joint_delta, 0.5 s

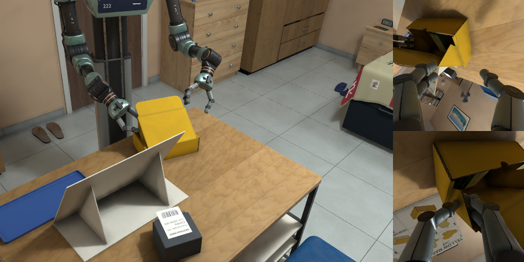R joints 0 -3 91 36 -46 -112, 583 -109 101, 70 46 -55, -27 88 38, 0, tips 0 -5 144, 12 8 147, -12 9 147. L joints 4 10 97 48 -65 -102, 568 165 143, 55 -56 -62, 31 83 -47, 80, tips 0 50 145, 12 -48 147, -12 -48 146. Torso joints 862. Base. Camera 1782 -557 955, -71 43 -56, 47 88 7

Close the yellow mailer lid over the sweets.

R501500500499493503500t500525485i500471482m500471483 L780411271474193642501t500500500i500500500m500500500 B500500500
